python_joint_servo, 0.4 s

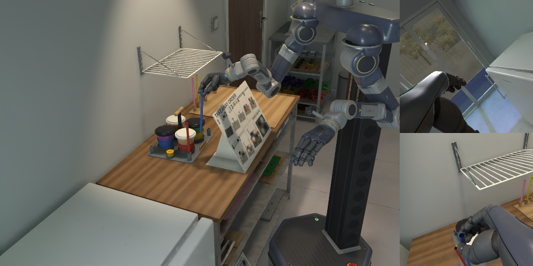R joints 18 31 -50 107 -27 -97 115, 562 -161 340, 72 19 -67, 26 -97 1, 6, tips 15 34 125, 24 54 125, 6 54 126, -10 41 60, -22 40 55. L joints -8 -32 36 135 2 -42 17, 360 389 286, 43 25 -87, -75 -43 -50, 96, tips 15 12 123, 21 -106 124, 4 -106 125, -13 -107 122, -28 -104 102. Torso joints 726. Base. Camera 906 1380 1009, -18 -86 -48, -97 23 -5
right.servo_j([0.311, 0.543, -0.878, 1.869, -0.478, -1.699, 2.005])
right.gripper.move(0.006)
right.move_thumb(0.015, 0.034, 0.125)
right.move_index(0.024, 0.054, 0.125)
right.move_middle(0.006, 0.054, 0.126)
right.move_ring(-0.010, 0.041, 0.060)
right.move_little(-0.022, 0.040, 0.055)
left.servo_j([-0.141, -0.556, 0.631, 2.364, 0.041, -0.741, 0.300])
left.gripper.move(0.096)
left.move_thumb(0.015, 0.012, 0.123)
left.move_index(0.021, -0.106, 0.124)
left.move_middle(0.004, -0.106, 0.125)
left.move_ring(-0.013, -0.107, 0.122)
left.move_little(-0.028, -0.104, 0.102)
torso.move(0.726)
base.move(0.000, 0.000, 0.000)

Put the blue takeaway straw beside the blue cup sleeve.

right.servo_j([0.215, 0.701, -0.819, 1.490, -0.391, -1.496, 2.129])
right.gripper.move(0.000)
right.move_thumb(0.015, 0.038, 0.123)
right.move_index(0.024, 0.052, 0.125)
right.move_middle(0.006, 0.051, 0.124)
right.move_little(-0.021, 0.040, 0.054)
left.servo_j([-0.139, -0.559, 0.629, 2.364, 0.041, -0.738, 0.302])
